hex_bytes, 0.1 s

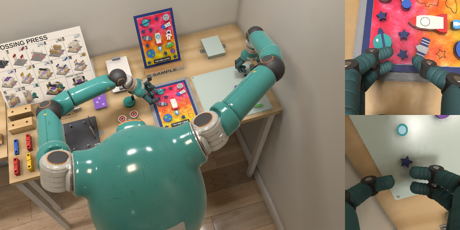R 293 1347 1068, 0 100 1, -100 0 3, 19, tips 0 -19 129, 12 17 130, -12 17 131. L -141 1340 930, 56 81 17, 27 1 -96, 26, tips 0 22 145, 12 -21 146, -12 -21 147. Base. Camera 1381, -4 85 53, 100 4 0

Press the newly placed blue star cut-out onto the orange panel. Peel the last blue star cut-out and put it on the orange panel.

82D80C85F7FF80080EDA5800800800800800800800800800844856827800800800C9C800800800800800800800800800800800800
